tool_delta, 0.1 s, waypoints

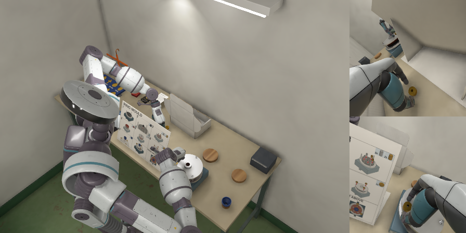R -59 1501 1062, -12 98 13, 72 0 69, 23, tips 22 28 153, 22 88 155, 9 55 89. L -172 1594 1406, 0 100 0, -49 0 87, 25, tips 21 -26 153, 22 -89 155, 9 -54 93. Base. Camera 2440, -3 72 69, 100 4 0

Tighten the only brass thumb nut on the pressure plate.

R500500500499492500499t500500500i500499500m500500502 L500500500500500500501t500500500i500501500m500500500 B500500500
